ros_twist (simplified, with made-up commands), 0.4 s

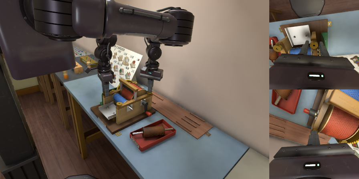R 515 -70 1012, 0 0 -100, -45 89 0, 0. L 317 63 999, 0 0 -100, 21 98 0, 36. Base. Camera -41 -610 1444, 55 67 -49, 78 -62 4

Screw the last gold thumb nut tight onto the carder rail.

right_twist: {linear: {x: 0.000, y: -0.001, z: 0.024}, angular: {x: 0.00, y: 0.00, z: 0.00}}
right_gripper: {position: 0.000}
left_twist: {linear: {x: 0.000, y: 0.000, z: 0.000}, angular: {x: 0.00, y: 0.00, z: 0.01}}
left_gripper: {position: 0.017}
cmd_vel: {linear: {x: 0.000, y: 0.000}, angular: {z: 0.000}}
